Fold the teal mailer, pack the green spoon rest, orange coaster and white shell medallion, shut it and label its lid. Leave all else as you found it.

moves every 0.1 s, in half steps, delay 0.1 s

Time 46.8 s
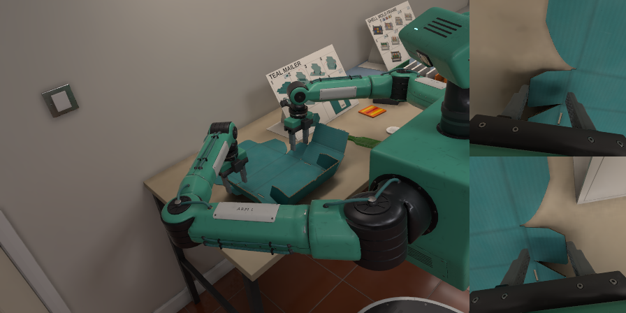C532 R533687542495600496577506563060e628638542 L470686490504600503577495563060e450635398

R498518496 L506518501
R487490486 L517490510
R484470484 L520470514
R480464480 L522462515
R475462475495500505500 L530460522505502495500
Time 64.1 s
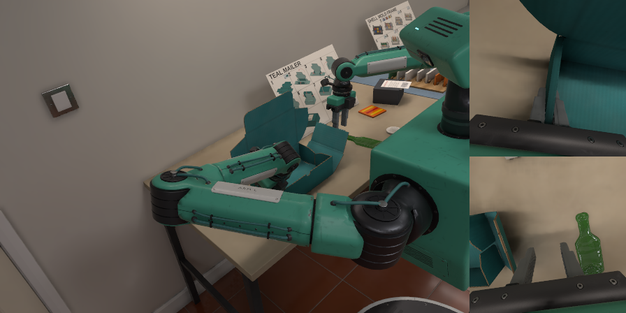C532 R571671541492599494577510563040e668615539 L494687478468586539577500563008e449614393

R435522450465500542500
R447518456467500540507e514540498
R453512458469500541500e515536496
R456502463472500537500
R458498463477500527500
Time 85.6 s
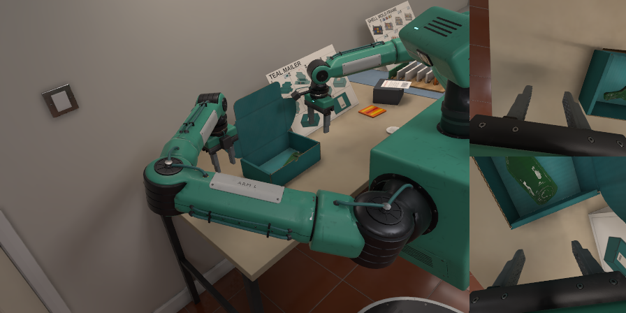C532 R554669544496600501459497591076e647606541 L466658482500600500578500563050e450604390

R594508575502556504500e586512488
R592506575500554504505e580516485
R592506577500554504500e575516483
R592506577502556504505e567518482
R592506575502556504500e561518481
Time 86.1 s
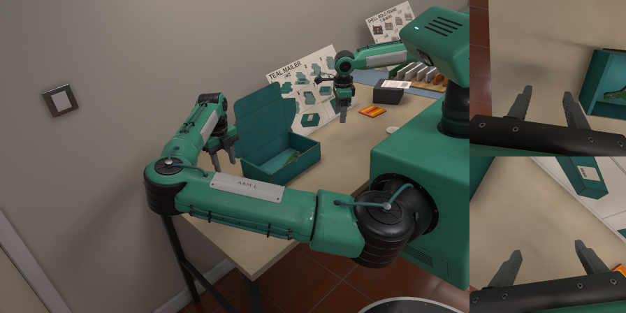C532 R579671565493600505510496599091e671609537 L466658482500600500578500563050e450604390

R594506575502556504505e555516480
R594506575500556504500e546512481
R592506575500556504504
R592506575502556504500
R592506573502554504510
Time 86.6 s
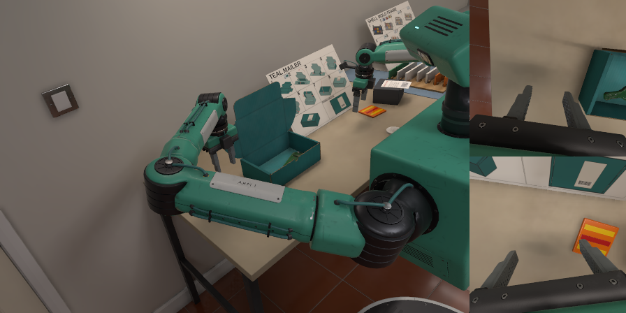C532 R604674586492599508559498581100e686613532 L466658482500600500578500563050e450604391

R594504575502556504500
R586504570502552504500e511506495
R553502542502532502500e502496498
R517498512e496500504
Re493502505
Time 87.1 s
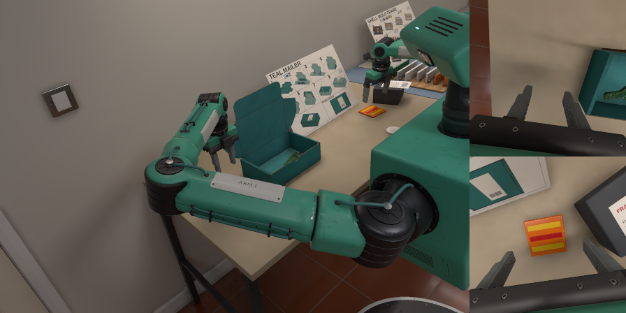C532 R624676603493599512586500551110e693616528 L466658483500600500578500563050e450604391

hold
R498504498500500500500
R498542502
R495580505
R495580505
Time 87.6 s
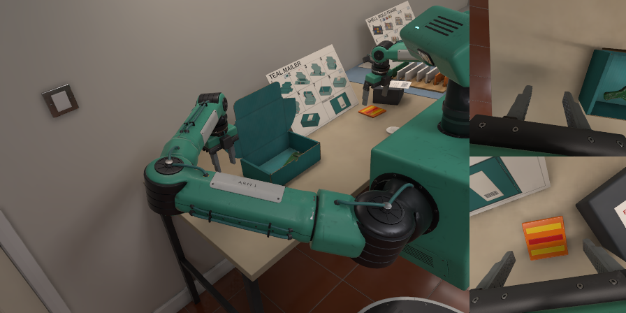C532 R624682603493599512586500551110e692617529 L466658482500600500578500563050e450604391

R496558504502498500500
R498526500
R500506498
hold
R500498498500500500460
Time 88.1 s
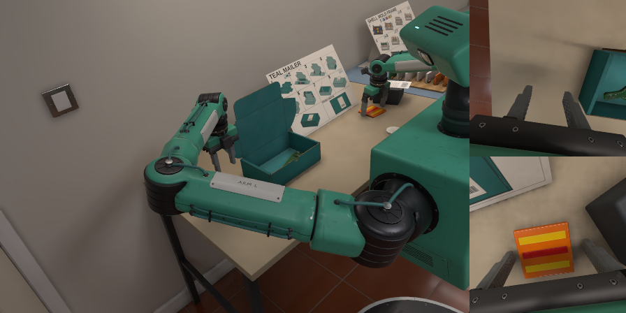C532 R623693604493599512586500552110e690621530 L466658482500600500578500563050e450604391

hold
hold
hold
R500490496e494492503
R500462496e496482502
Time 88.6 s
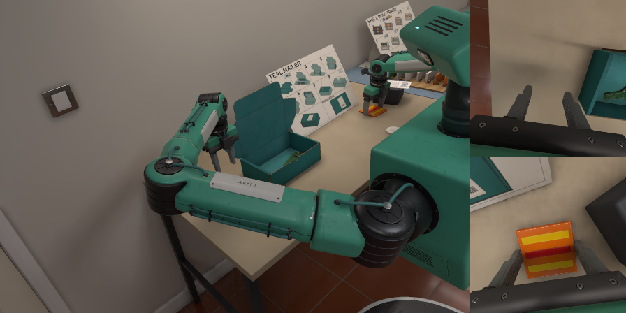C532 R623693604493599512586500552084e690621530 L466658483500600500578500563050e450604391

R498428498
R498400496
R493392493
R469406476
R441432457500498498500
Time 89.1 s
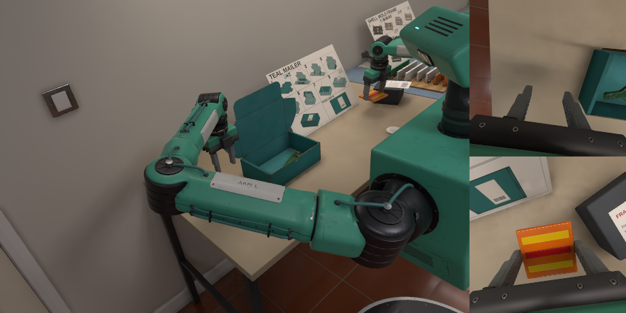C532 R622672603493599512586500552084e691616529 L466658482500600500578500563050e450604390

R422462443e472480513
R413486435500498500500e466482516
R411498433498496502500e462486518
R411498435e456486519
R411498433500498500500
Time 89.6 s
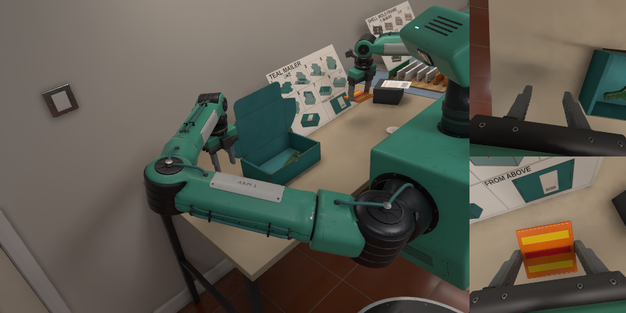C532 R600666588493599512584500554084e685611532 L466658482500600500578500563050e450604391

R411498433500496500500
R411498433
R411500433500496500500e437484519
R411500435e431482518
R413498435e430482516
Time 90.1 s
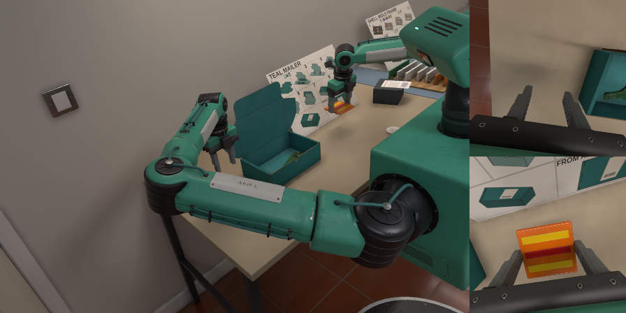C532 R576667571493599512583499556084e671608537 L466658483500600500578500563050e450604391

R411500433500498502500
R411498435500496502500
R411498435500496500500
R413500435500496500500e413488506
R413500435e409488501
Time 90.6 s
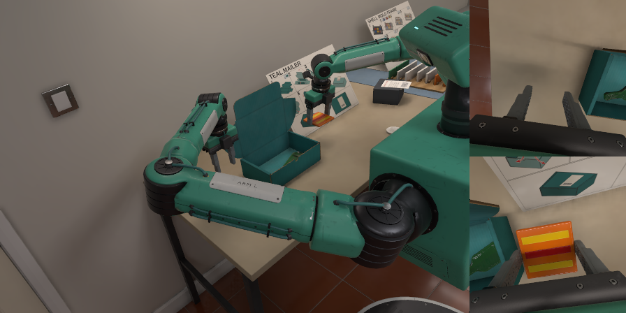C532 R552667553493599511581499558084e651604541 L466658482500600500578500563050e450604391

R413498435500498500500e410490498
R413500435500496500500e406494493
R413500435e407496489
R413498435500498502500e405498485
R413498435500496502500e406502481
